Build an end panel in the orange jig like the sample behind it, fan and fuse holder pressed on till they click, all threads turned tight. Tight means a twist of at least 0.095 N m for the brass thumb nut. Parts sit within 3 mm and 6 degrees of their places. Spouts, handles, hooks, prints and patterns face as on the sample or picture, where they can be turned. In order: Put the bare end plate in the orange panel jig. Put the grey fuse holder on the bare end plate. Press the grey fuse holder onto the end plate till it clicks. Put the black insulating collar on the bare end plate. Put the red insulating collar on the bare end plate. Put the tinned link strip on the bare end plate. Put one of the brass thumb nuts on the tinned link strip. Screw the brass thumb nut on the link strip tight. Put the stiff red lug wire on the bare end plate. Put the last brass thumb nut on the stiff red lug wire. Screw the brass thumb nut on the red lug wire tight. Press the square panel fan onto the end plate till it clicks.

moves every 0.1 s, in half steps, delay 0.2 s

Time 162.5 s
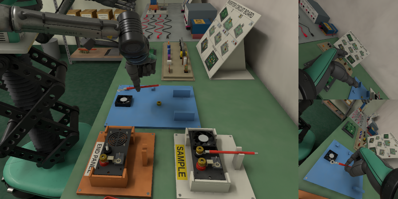C534 R487578379502600506510494599000t514539623i517553625m506545563r490543556l478542551e408513333 L468533486564521426427487433096t515512623i521394624m504394625r487393622l472396602e356574525

R496502385503506499500
R495502387502506501500e500502500
R495502387502506501500e511488500
R495512398502506501500e523480500
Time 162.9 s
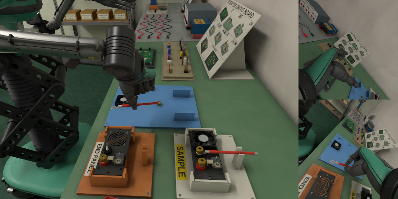C534 R486578357503600509514490599000t514539623i517553625m506545563r490543556l478542551e404518333 L468534486564521426427487433096t515512623i521394624m504394625r487393622l472396602e356574525

R495528415
R498534437500502500500
R499526461
R501516479e519492505
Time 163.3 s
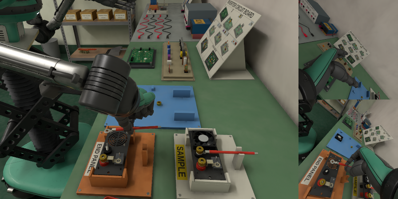C534 R485582338502599511517488598000t514539623i517553625m506545563r490543556l478542551e409514334 L468534486564521426427487433096t515512623i521394624m504394625r487393622l472396602e356574525

R501506492498500499500e506500502
hold
hold
hold
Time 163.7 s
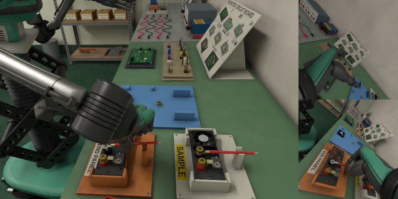C534 R485585334503599511517488598000t514539623i517553625m506545563r490543556l478542551e412513335 L468534486564521426427487433096t515512623i521394624m504394625r487393622l472396602e356574525

R500500500t508526488
hold
hold
hold
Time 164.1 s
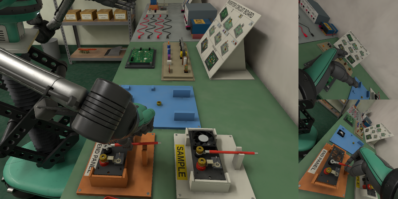C534 R485585334503599511517489598000t515539624i517553625m506545563r490543556l478542551e412513335 L468534486564521426427487433096t515512623i521394624m504394625r487393622l472396602e356574525

R500500500502512501500
R499502497502520501500
R497504497502518501500
hold
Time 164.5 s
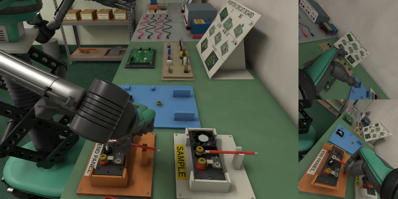C534 R485585334503599512524488596000t518539624i517553625m506545563r490543556l478542551e409515334 L468534486564521426427487433096t515512623i521394624m504394625r487393622l472396602e356574525

R501502503
hold
R501502503
R500502500t502526488
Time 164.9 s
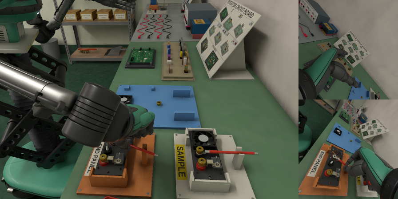C534 R485586334504599512528488595000t518539624i517553625m506545563r490543556l478542551e408516334 L468534486564521426427487433096t515512623i521394624m504394625r487393622l472396602e356574525

R500502500
R501502503
R501504503
hold
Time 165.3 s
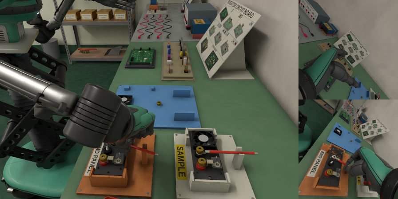C534 R485586334504599512527488595000t518539624i517553625m506545563r490543556l478542551e408516334 L468534486564521426427487433096t515512623i521394624m504394625r487393622l472396602e356574525

R499502502
R501500503
hold
R502500501
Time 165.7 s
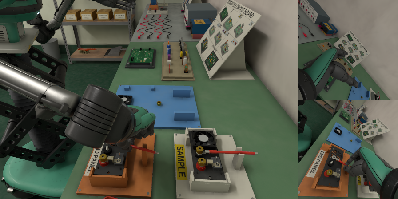C534 R485587335504599512527488595000t518539624i517553625m506545563r490543556l478542551e408516334 L468534486564521426427487433096t515512623i521394624m504394625r487393622l472396602e356574525

hold
R500500500
hold
hold
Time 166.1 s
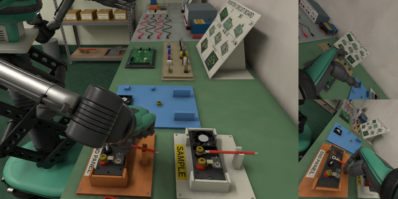C534 R486587335504599512527488595000t518539624i517553625m506545563r490543556l478542551e408516334 L468534486564521426427487433096t515512623i521394624m504394625r487393622l472396602e356574525

Rt501526488
hold
R498500506
R497500509
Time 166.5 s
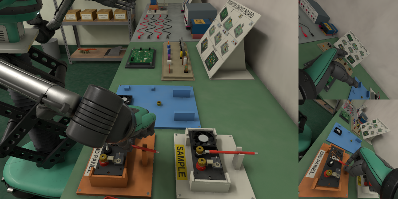C534 R486587335504599512527488595000t516539624i517553625m506545563r490543556l478542551e408516334 L468534486564521426427487433096t515512623i521394624m504394625r487393622l472396602e356574525

R497500507
hold
hold
R501500503
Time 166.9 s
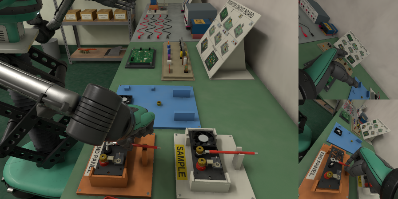C534 R485587336504599512527488595000t515539624i517553625m506545563r490543556l478542551e407517334 L468534486564521426427487433096t515512623i521394624m504394625r487393622l472396602e356574525

hold
R503500503
R501500503
hold
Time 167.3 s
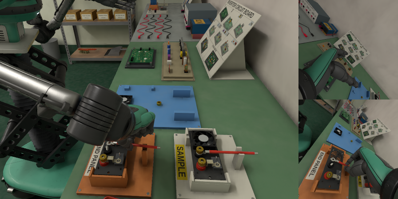C534 R485587336504599512527488595000t515539624i517553625m506545563r490543556l478542551e407517334 L468534486564521426427487433096t515512623i521394624m504394625r487393622l472396602e356574525

hold
hold
hold
R500500506
R498500510
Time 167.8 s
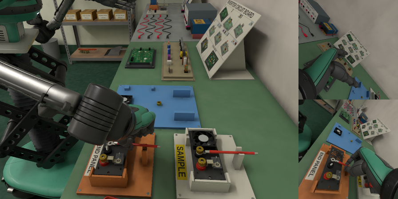C534 R485587337504599512527488595000t515539624i517553625m506545563r490543556l478542551e407517334 L468534486564521426427487433096t515512623i521394624m504394625r487393622l472396602e356574525

hold
R499500504
R499502502
R499502502
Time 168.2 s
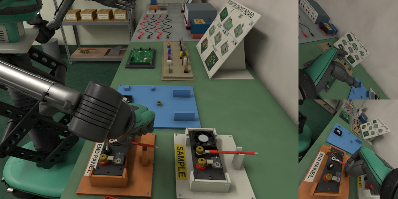C534 R485587338504599512527488595000t516539624i516553625m506545563r490543556l478542551e406517334 L468534486564521426427487433096t515512623i521394624m504394625r487393622l472396602e356574525

R501502503
R500502504
hold
hold
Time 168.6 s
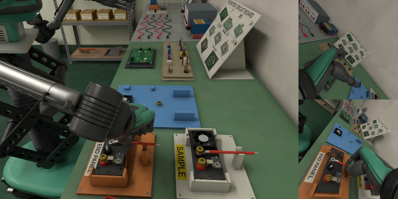C534 R485587338504599512527488595000t516539624i517553625m506545563r490543556l478542551e406517334 L468533486564521426427487433096t515512623i521394624m504394625r487393622l472396602e356574525

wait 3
R500498496
R500494489
R501490485
R499490485
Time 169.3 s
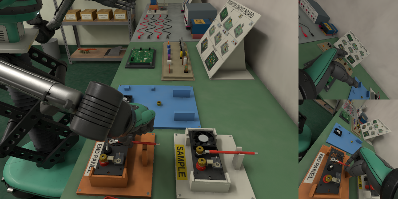C534 R485587338504599512527488595000t515539624i517553625m506545563r490543556l478542551e407517334 L468534486564521426427487433096t515512623i521394624m504394625r487393622l472396602e356574525

R499490487498500499500
R500490489
R500494494
hold
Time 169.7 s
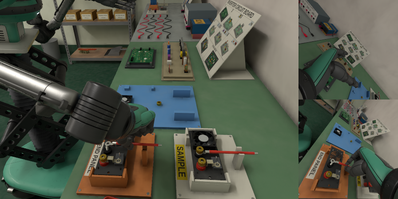C534 R485585335504599511527488595000t514539623i517553625m506545563r490543556l478542551e407517334 L468534486564521426427487433096t515512623i521394624m504394625r487393622l472396602e356574525

hold
Rt506526488
hold
hold
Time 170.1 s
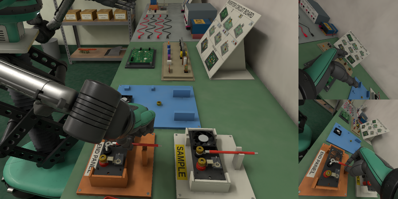C534 R485585335504599511527488595000t514539623i517553625m506545563r490543556l478542551e407517334 L468534486564521426427487433096t515512623i521394624m504394625r487393622l472396602e356574525

hold
R498500499504494501500
R498500495508488501500
R499498491511488500500
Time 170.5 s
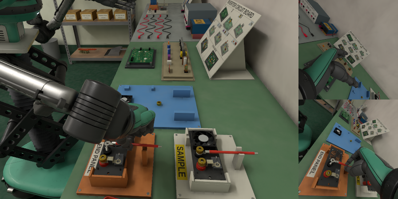C534 R485585334504599511527488595000t515539623i517553625m506545563r490543556l478542551e407517334 L468534486564521426427487433096t515512623i521394624m504394625r487393622l472396602e356574525

R499498491509490499500
R499500497
R499504502502496501500
hold
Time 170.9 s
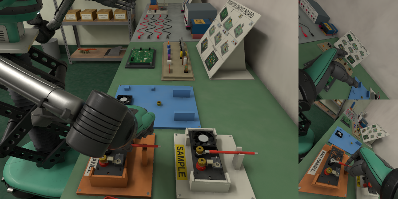C534 R485585333503598518520482596000t515539623i517553625m506545563r490543556l478542551e413516336 L468534486564521426427487433096t515512623i521394624m504394625r487393622l472396602e356574525

R501502503500500500500
R501502503
hold
R500502500
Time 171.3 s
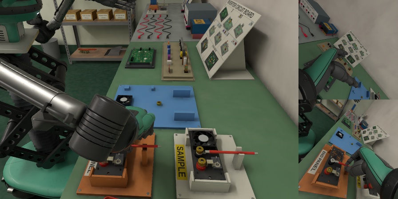C534 R485586334502598518519482597000t515539623i517553625m506545563r490543556l478542551e413517336 L468534486564521426427487433096t515512623i521394624m504394625r487393622l472396602e356574525

R500502500
R501504503
hold
R501502503
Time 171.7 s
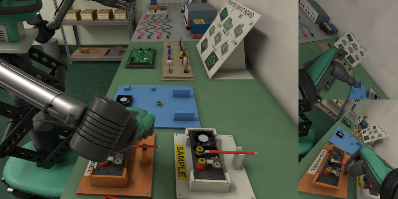C534 R485586334503598518519482597000t515539623i517553625m506545563r490543556l478542551e414518336 L468534486564521426427487433096t515512623i521394624m504394625r487393622l472396602e356574525

hold
hold
R500500500
hold
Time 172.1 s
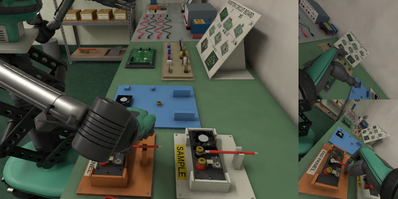C534 R485587334503598518519482596000t515539623i517553625m506545563r490543556l478542551e414518336 L468534486564521426427487433096t515512623i521394624m504394625r487393622l472396602e356574525

hold
hold
R498500499
R499502497
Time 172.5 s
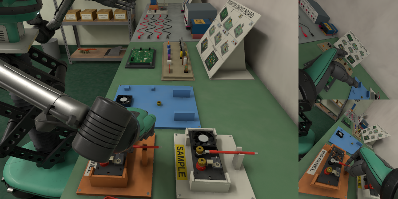C534 R485587334502598518519482596000t515539623i517553625m506545563r490543556l478542551e414519336 L468534486564521426427487433096t515512623i521394624m504394625r487393622l472396602e356574525

R499506497
R498508499
R498506499
R500504500
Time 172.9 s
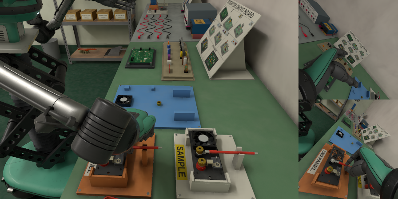C534 R485587334503598518519482596000t515539623i517553625m506545563r490543556l478542551e414519337 L468534486564521426427487433096t515512623i521394624m504394625r487393622l472396602e356574525

R500502500
hold
hold
Rt503514495i502487495
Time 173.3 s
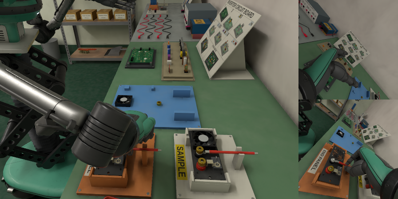C534 R485588334503598518519482596000t515539623i517553625m506545563r490543556l478542551e414520337 L468533486564521426427487433096t515512623i521394624m504394625r487393622l472396602e356574525

Rt500499500i500499500
Ri500501500
Rt500498500i500501500
Rt500498500i500501499
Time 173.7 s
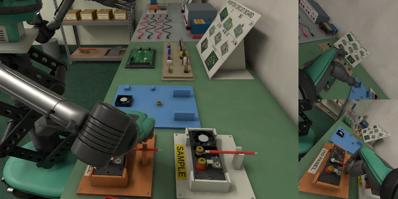C534 R485588334503598518519482597000t515538624i516555626m506545563r490543556l478542551e414520337 L468534486564521426427487433096t515512623i521394624m504394625r487393622l472396602e356574525

Rt500497500i500502499
Rt501496500i500504499
hold
Rt500499500i499503500m500500503r500499504l500499501
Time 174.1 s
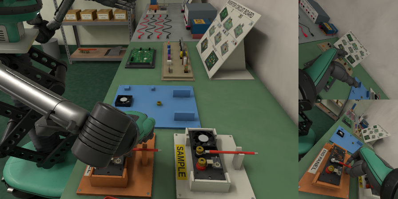C534 R485589334502598518519482597000t514535624i516556625m506545563r490543556l478542551e414520337 L468534486564521426427487433096t515512623i521394624m504394625r487393622l472396602e356574525

Ri499502501m500499507l501498505
Rt500500501m500497506r500497504l500498504
Rm500499506r500499505l501498506
Rm500501503r500499505
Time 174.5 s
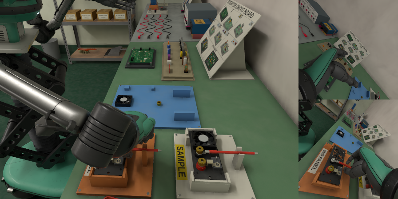C534 R485589334503598518519482596004t515533624i516561625m506544569r490541560l478540554e414520337 L468534486564521426427487433096t515512623i521394624m504394625r487393622l472396602e356574525

Rm500501504r500500504l501500504
Rm500500502l500500502
R499494502t500496500i499504500m500500502r500500501
R500484504m500500501r500500501
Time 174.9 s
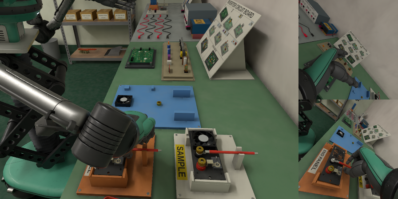C534 R485588334503598518519482596004t515533625i516560626m506544573r490540565l479539559e414520337 L468534486564521426427487433096t515512623i521394624m504394625r487393622l472396602e356574525

R505470515t500496500
R511458534498500499500i500502500e488462487
R518460560496498500500e483480489
R525474586493498502500
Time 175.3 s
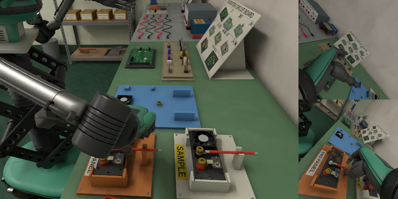C534 R486583337503598518519482597010t515529625i515564626m506544574r490540566l478539559e412515335 L468533486564521426427487433096t515512623i521394624m504394625r487393622l472396602e356574525

R532490602491498501500
R536496609489496500500e518466503
R538496610489496500500e545424510
R535496611489498500500e565404520
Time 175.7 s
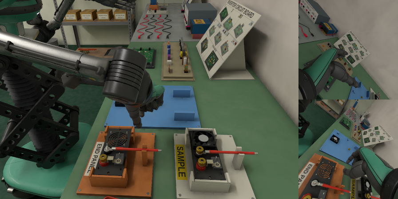C534 R491580353501599512517488598011t515529625i515565626m506544574r490540566l478539559e411514334 L468534486564521426427487433096t515512623i521394624m504394625r487393622l472396602e356575525

R535502611489498500500e568418534 Le504502501
R536512609489498500500e569450538
R533524600492498499500e567472542 Le496494500
R524544577494498498500
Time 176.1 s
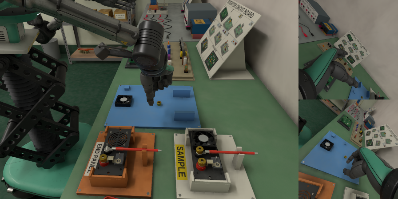C534 R498580376500600504515496599011t515529625i515565626m506544574r490540566l478539559e422498338 L468534486564521426427487433096t515512623i521394624m504394625r487393622l472396602e356575525

R515552551
R508548524
R505530508
hold
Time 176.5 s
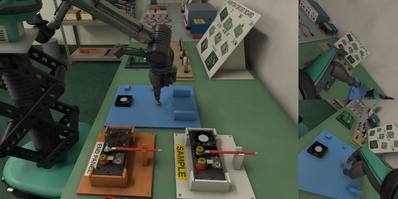C534 R502590390500600500514500599011t515529625i515565626m506544574r490540566l478539559e436495348 L468534486564521426427487433096t515512623i521394624m504394625r487393622l472396602e356574525

R501504498
R501500498500500500500
hold
hold
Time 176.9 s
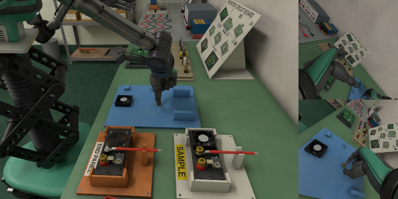C534 R503592390500600500514500599011t515529625i515565626m506544574r490540566l478539559e437496349 L468533486564521426427487433096t515512623i521394624m504394625r487393622l472396602e356574525

R500504504
R502510507
R501516509
R500522506
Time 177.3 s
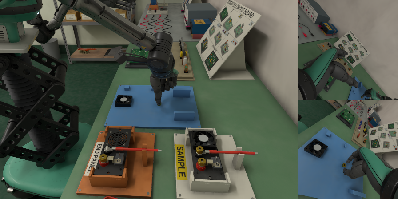C534 R503593391500600500514500599011t515529625i515565626m506544574r490540566l478539559e438496349 L468534486564521426427487433096t515512623i521394624m504394625r487393622l472396602e356574525

R499522504
R500516500
R502506501
R500502500
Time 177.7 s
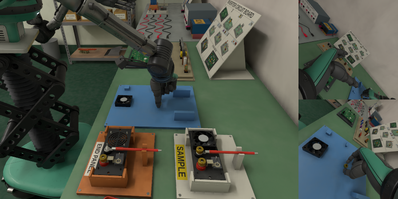C534 R503597392500600500514500599011t515529625i515565626m506544574r490540566l478539559e439498351 L468534486564521426427487433096t515512623i521394624m504394625r487393622l472396602e356574525

hold
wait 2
Rt500506500i500495500
hold
Rt500506500i500494500
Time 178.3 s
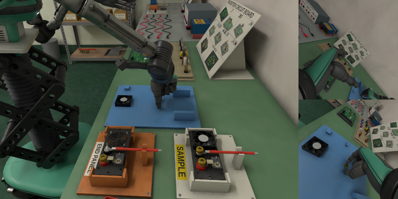C534 R503597392500600500514500599009t515530625i515564626m506544574r490540566l478539559e440498351 L468534486564521426427487433096t515512623i521394624m504394625r487393622l472396602e356574525

Rt500506500i501494500
Rt501504498i501495498
Rt501508497i502491497m500500498r500500498l501501498
Rt501512495i502488495m500500497r500500497
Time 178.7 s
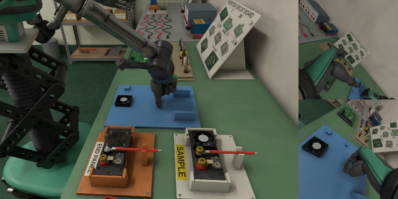C534 R503597392500600500514500599003t515534625i516560626m506544574r490540566l478539559e440498351 L468534486564521426427487433096t515512623i521394624m504394625r487393622l472396602e356574525

Rm500500497l501501497
Rm500500497r500500497
Rm500500497r500500497l500500498
Rm500500497l500500498
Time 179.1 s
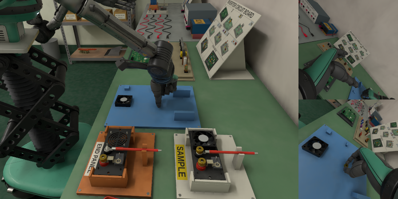C534 R503597392500600500514500599002t515535624i516559625m507544571r490540563l479540556e440498351 L468534486564521426427487433096t515512623i521394624m504394625r487393622l472396602e356574525

Rm500500497r500500497l500500498
hold
R500494500m500500497r500501497l500501498
R498484499
R498462495
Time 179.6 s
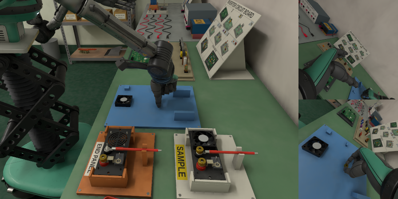C534 R503597392500600500514500599002t515535624i516559625m507544567r490540559l479540554e439498351 L468534486564521426427487433096t515512623i521394624m504394625r487393622l472396602e356574525

R495438492m500500497r500501498l500501498
R489422479
R476420457500496500500e443484459 Le501500498
R462438430499492502500t501511497m500501499r500501499
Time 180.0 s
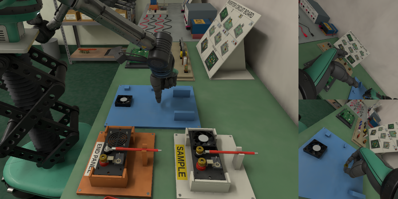C534 R503590391501600500514500599002t515535624i516559625m507544565r490541557l478541552e436495348 L468534486564521426427487433096t515512623i521394624m504394625r487393622l472396602e356574525

R450466411499488502500
R443490400501486503500
R443502400501484503500e414618468
R441504401499484502500e426610485
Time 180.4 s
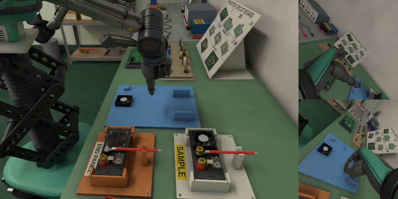C534 R496578379501600500509500600003t515534624i516559625m507545562r490542556l478542551e422497338 L468534486564521426427487433096t515512623i521394624m504394625r487393622l472396602e356574525

R440504397497486503500e440572495
R440502397497486503500e454542498
R442500397499484502500e467524498
R446506403499486502500
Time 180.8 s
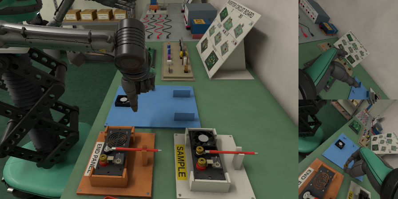C534 R484578356501600501498499600003t515534624i516559625m507545562r490542556l478542551e405520334 L468534486564521426427487433096t515512623i521394624m504394625r487393622l472396602e356574525

R452518416499488502500
R465526438
R478524462497496501500
R490518481
